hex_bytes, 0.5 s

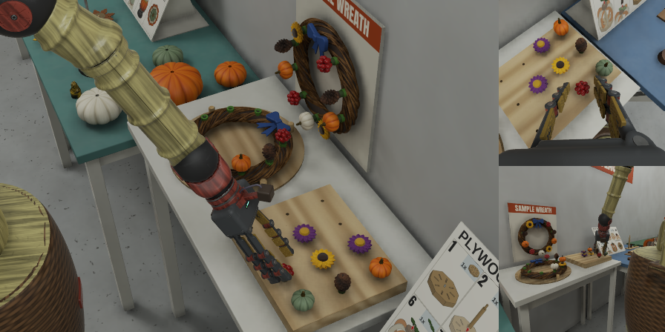R 22 1097 887, 53 83 -15, -26 -1 -96, 53. Base. Camera 1151, -2 69 72, 100 3 0

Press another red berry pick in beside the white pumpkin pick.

77A8008C67F87F87FC991800800800
